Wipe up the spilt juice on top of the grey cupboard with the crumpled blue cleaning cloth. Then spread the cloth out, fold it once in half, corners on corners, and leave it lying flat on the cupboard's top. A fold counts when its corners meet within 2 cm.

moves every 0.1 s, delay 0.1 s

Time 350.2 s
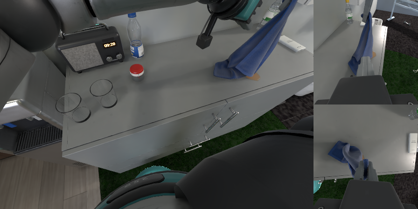C558 R604545370514595529594479525008e598515292 L564545340573552544559486420000e457517291

hold
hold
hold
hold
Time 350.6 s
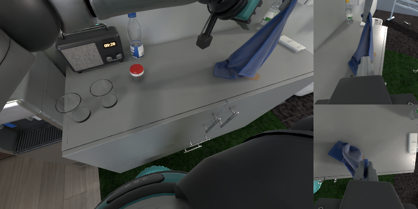C558 R604545370514595529594479525008e598515292 L564545340573552544559486420000e457517291

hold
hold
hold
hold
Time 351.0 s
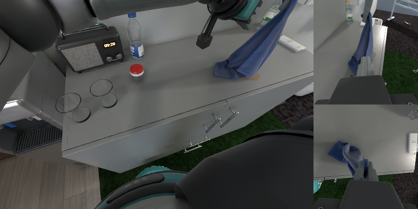C558 R604545370514595529594479525008e598515292 L564545340573552544559486420000e457517291

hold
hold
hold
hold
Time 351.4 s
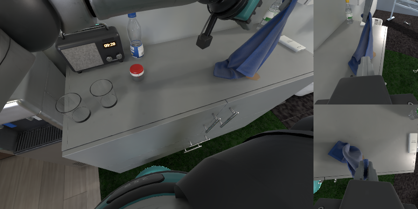C558 R604545370514595529594479525008e598515292 L564545340573552544559486420000e457517291

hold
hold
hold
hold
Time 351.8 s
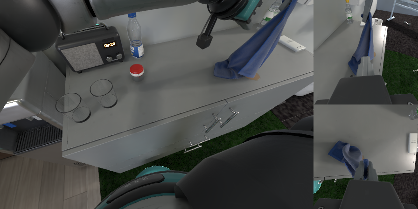C558 R604545370514595529594479525008e598515292 L564545340573552544559486420000e457517291

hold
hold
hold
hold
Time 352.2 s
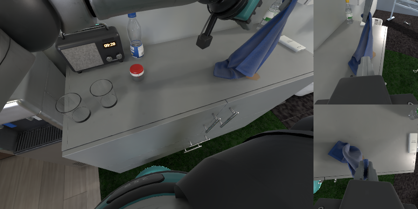C558 R604545370514595529594479525008e598515292 L564545340573552544559486420000e457517291

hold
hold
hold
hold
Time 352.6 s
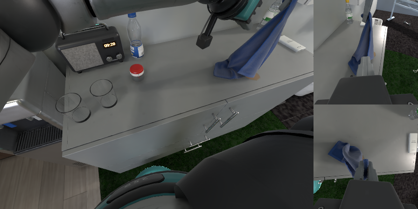C558 R604545370514595529594479525008e598515292 L564545340573552544559486420000e457517291

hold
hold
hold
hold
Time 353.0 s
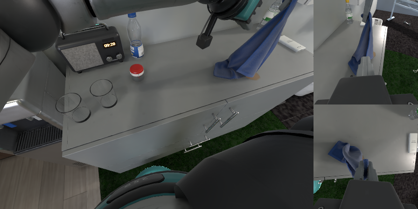C558 R604545370514595529594479525008e598515292 L564545340573552544559486420000e457517291

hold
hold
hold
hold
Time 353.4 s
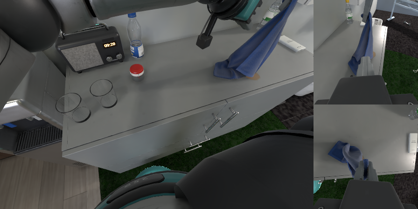C558 R604545370514595529594479525008e598515292 L564545340573552544559486420000e457517291

R509510497498500502500 L488503496497498505540
R518521494496501503500 L475506492493497511540
R523532492494501504500 L465508488489495515539
R524540492493501505500 L459510485487494518500
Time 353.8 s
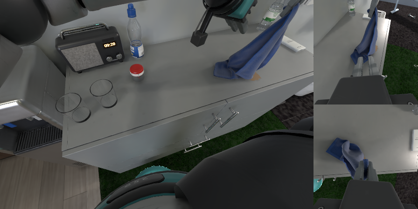C558 R609551368511596525595483525008e599516291 L557547338565562543563487423017e454514291

R520545492494501504500 L455512485487494520500e493477495
R515548493496500502500 L455512484486494521500
R511550494497500501500 L455512484486494521500
R508550495 L458511485486494520500
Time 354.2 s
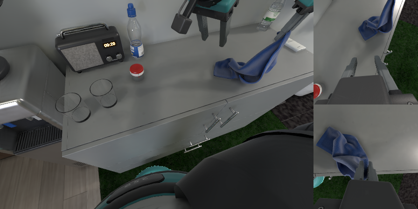C558 R617571365506598517596489525008e600520291 L538552331540586533573493432042e451505289

R505545497 L465509489489495517500
R503539498 L475506491492497512500
R501531499 L486503495495498507500
R499524500500499500500
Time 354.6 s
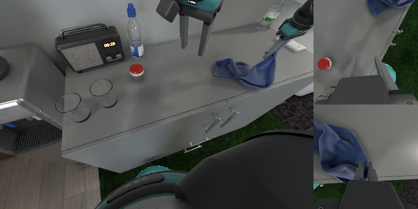C558 R619590364506599515596490525008e601525289 L524555327518596522578499437042e451501288

R499521500
R499521499
R499521499501500500500
R499518500
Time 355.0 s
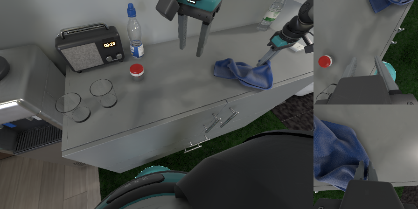C558 R619599364506599516596490526008e600528290 L524555327517596521578500437042e452501288

R500511500e499499502
hold
hold
hold
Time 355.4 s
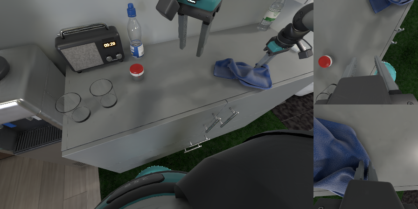C558 R619603364506598516596490526008e600528291 L524555327517596521578500437042e452501288

hold
hold
R499499500
L501501500
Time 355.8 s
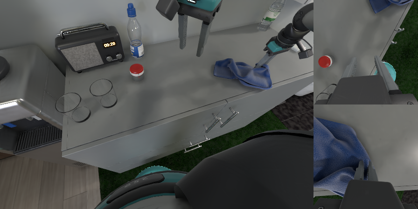C558 R619603364506598516596490526008e600528291 L524555327517596521578500437042e452501288

hold
hold
hold
R496502512505500498500
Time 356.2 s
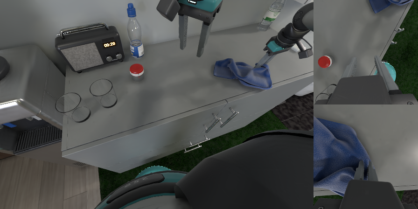C558 R619603364506598516596490526008e600528291 L524555327517596521578500437042e452501288

R490503521509501497500
R477502515510501496500 L499500500
R468500500509501496500
R476498479508500497500
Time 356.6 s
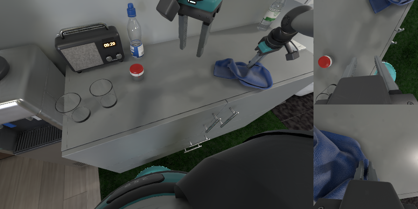C558 R611604369511596527596483523008e600528289 L524555327517596521578500437042e452501288

R492499464505500498500
R513500460
R528500466
R539500481
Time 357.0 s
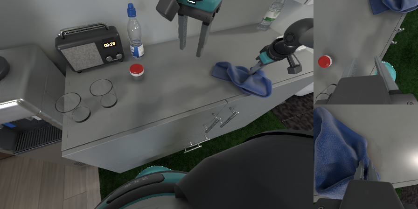C558 R611604355513593533595479521008e609525274 L524555327517596521578500437042e452501288

R544501498
R540501517500499501500
R531501530
R514501540499500501500
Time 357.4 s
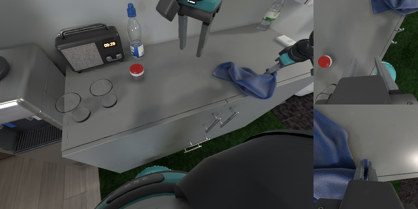C558 R628604357512593533595480522008e609525273 L524555327517596521578500437042e452501288

R497501544
R479501541
R467501532
R460499516501501499500e496496505
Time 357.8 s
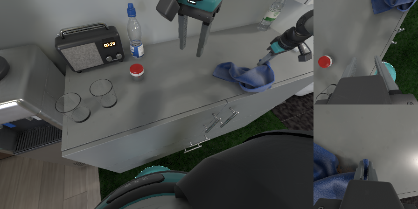C558 R627604372512594532596480522008e599530292 L524555327517596521578500437042e452501288

R457499499e509489490
R462498481501500499500
R471499469501500499500
R488499460
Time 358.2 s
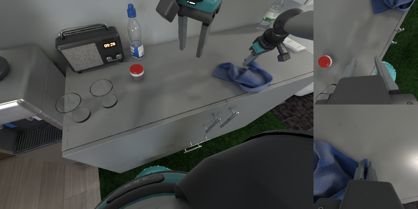C558 R610604373513594533595479522008e601528289 L524556327517596521578500437042e452501288

R505499456
R522500459
R534500469
R542500487
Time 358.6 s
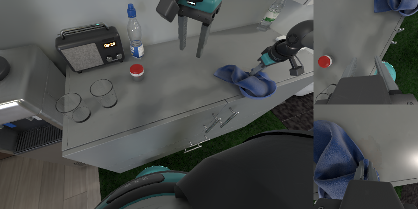C558 R612604353513593533596479521008e609525273 L524556327517596521578500437042e452501288

R544500504
R537501522499500501500
R526502534
R508501542
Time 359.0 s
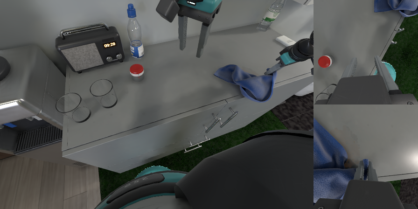C558 R629604358512594533596480521008e609525274 L524556327517596521578500437042e452501288

R491501544500500500500
R474501539
R464501529
R459499512e498492504
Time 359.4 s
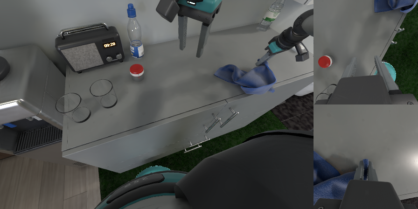C558 R624604375512594533596480522008e598530293 L524556327517596521578500437042e452501288

R459498496501500499500
R468499487501500499500
R480500486
R490500491
